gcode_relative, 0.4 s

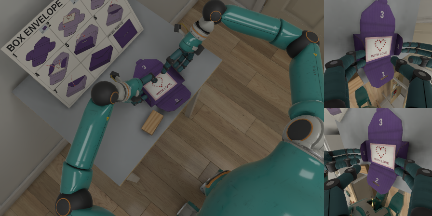R 526 -199 876, 5 69 -73, -5 -72 -69, 73, tips 0 -45 145, 12 44 147, -12 45 147. L 535 -90 867, -4 -59 -80, -6 -80 60, 53, tips 0 36 145, 12 -34 147, -12 -34 147. Base. Camera 258 115 1748, 21 -21 -96, -70 -71 0

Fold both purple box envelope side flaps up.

T1 G91 G1 X-2.1 Y-21.5 Z-1.0 A0.0 B0.0 C0.0 S73.2
T1 M100 (index) 0.0 1.1 -0.9
T2 G91 G1 X1.6 Y22.0 Z-1.7 A0.0 B0.0 C0.0 S53.1
T2 M100 (middle) 0.0 -0.2 -1.1
